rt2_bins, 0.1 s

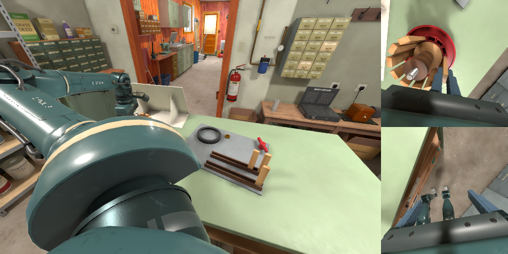R 379 -171 1079, 0 0 -100, 0 -100 0, 110. L 74 681 1015, 0 0 -100, -53 -85 0, 11. Base. Head 63 35. Camera 70 78 1388, 37 72 -58, 89 -46 0

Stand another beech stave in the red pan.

0 128 128 128 128 128 128 0 128 128 124 128 128 128 254 128 128 128 128 128
